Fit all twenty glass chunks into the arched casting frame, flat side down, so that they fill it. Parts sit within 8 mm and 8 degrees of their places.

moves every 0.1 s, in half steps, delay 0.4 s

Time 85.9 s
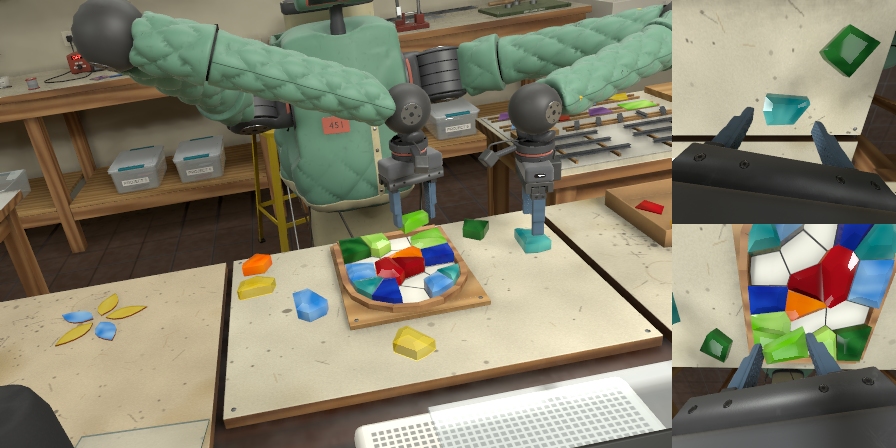C526 R527630508500600500406500467058e411525501 L581635502500600499511501599081e681566577

R499510504
hold
hold
hold
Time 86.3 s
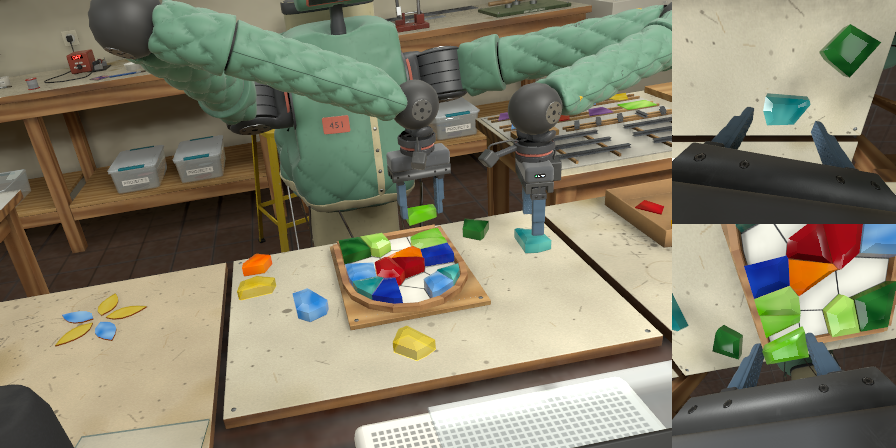C526 R531631515499600500401500486058e418521501 L581635502500600499511501599081e681566577

hold
hold
R498498502
L496496501
hold
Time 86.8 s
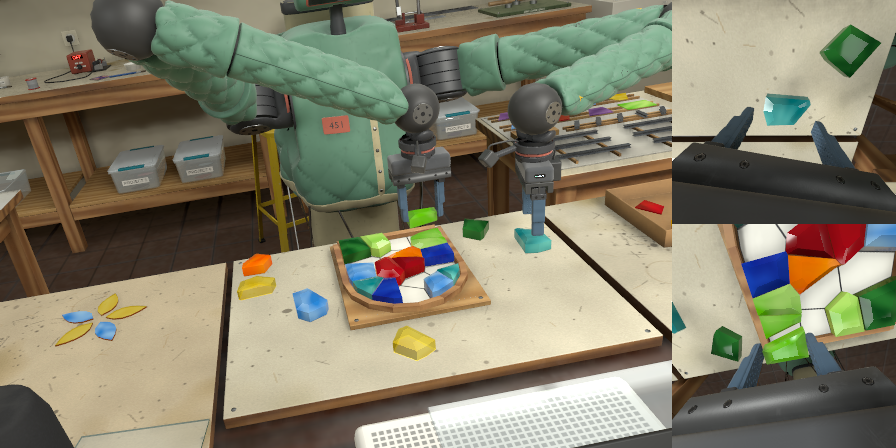C526 R531632516500600500401500487058e419522501 L581635501500600499511501599081e681566577

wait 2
R498506502 L498508502502500500500
R496518501 L497520504
R496524501500502498500 L498526502
R498526502 L498526502
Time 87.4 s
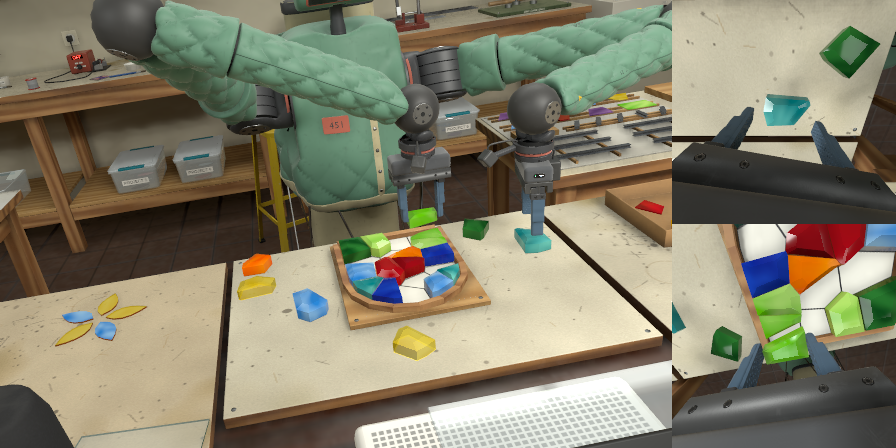C526 R531633516500600500401500487058e419522501 L581635501500600499511501599081e681566577

R500522502498498500500 L498520502
R501518504e518512491 L498514502
R499510504e512512492 L500508502
R497508504500500500510e508512491 L498504502500500500460
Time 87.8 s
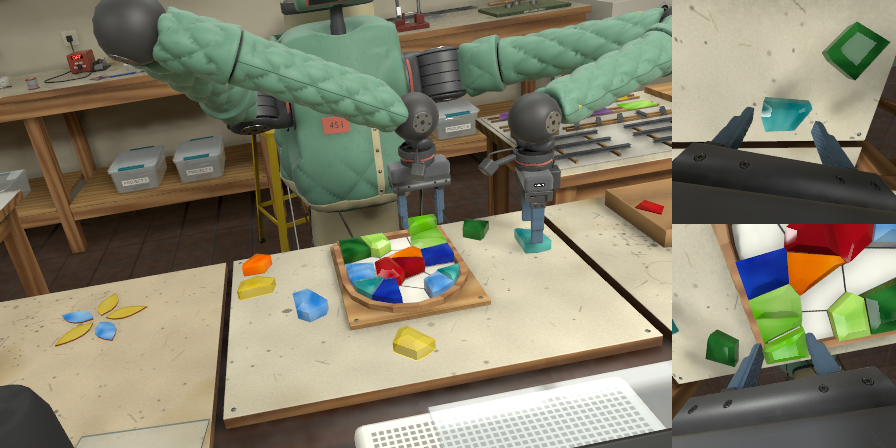C526 R531637516500600501401500488058e419524500 L581640501500600500511500599081e681568576

Re510512492 L498500502500500500460
R497508504 L498500502500500500460
L500498502500500500460
R500500502 L498498502500500500490
